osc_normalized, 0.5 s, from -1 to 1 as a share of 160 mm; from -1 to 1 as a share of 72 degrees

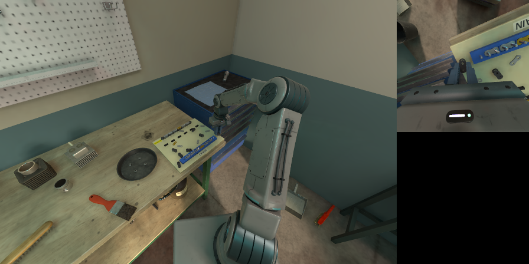R 605 -44 44, 1 0 -100, -33 94 0, 14. Base. Camera 6 141 643, 71 -8 -70, -11 -99 0

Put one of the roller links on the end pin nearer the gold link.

[-0.070, 0.073, 0.105, 0.000, -0.001, -0.316, 1.00, 0.000, 0.000, 0.000]
